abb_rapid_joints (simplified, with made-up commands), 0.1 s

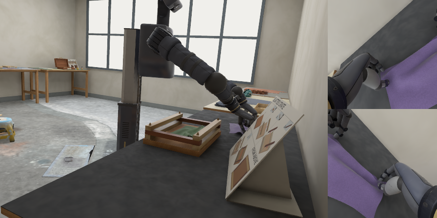R joints 58 23 -94 90 12 -71 93, 565 -57 819, 14 -3 -99, 99 -9 14, 0, tips 15 38 123, 20 53 124, 7 45 63, -10 43 56, -22 41 51. L joints 64 33 -93 75 47 -38 43, 629 145 816, -1 1 -100, -94 33 2, 18, tips 14 -20 125, 15 -62 126, 6 -43 74, -10 -40 66, -21 -39 60. Torso joints 759. Base. Camera 198 -1388 1160, -8 98 -19, 99 9 8
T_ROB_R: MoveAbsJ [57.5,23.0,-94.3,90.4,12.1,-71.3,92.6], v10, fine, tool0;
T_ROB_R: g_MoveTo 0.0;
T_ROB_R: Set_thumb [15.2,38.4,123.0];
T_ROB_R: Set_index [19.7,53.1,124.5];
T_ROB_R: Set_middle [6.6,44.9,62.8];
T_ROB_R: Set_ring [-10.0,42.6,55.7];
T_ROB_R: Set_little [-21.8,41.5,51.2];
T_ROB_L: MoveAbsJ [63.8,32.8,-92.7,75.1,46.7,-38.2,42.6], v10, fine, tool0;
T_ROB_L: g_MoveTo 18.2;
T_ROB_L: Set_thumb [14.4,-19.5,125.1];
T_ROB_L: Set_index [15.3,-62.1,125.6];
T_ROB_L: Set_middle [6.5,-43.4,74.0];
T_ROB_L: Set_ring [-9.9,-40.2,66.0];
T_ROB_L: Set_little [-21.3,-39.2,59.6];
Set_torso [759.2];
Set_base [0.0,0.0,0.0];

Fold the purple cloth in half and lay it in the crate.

T_ROB_R: MoveAbsJ [57.6,22.8,-94.3,90.0,12.3,-71.1,92.4], v20, fine, tool0;
T_ROB_R: Set_thumb [16.8,53.3,117.2];
T_ROB_R: Set_index [19.6,38.7,118.0];
T_ROB_R: Set_middle [6.5,44.8,63.1];
T_ROB_R: Set_ring [-10.1,42.8,55.2];
T_ROB_R: Set_little [-21.4,41.5,51.3];
T_ROB_L: MoveAbsJ [63.3,32.2,-92.8,73.7,46.4,-37.2,42.4], v60, fine, tool0;
T_ROB_L: g_MoveTo 3.2;
T_ROB_L: Set_thumb [15.0,-24.2,124.7];
T_ROB_L: Set_index [16.3,-56.1,125.6];
T_ROB_L: Set_middle [6.4,-43.7,73.8];
T_ROB_L: Set_ring [-10.0,-40.5,66.2];
T_ROB_L: Set_little [-21.2,-39.2,60.1];
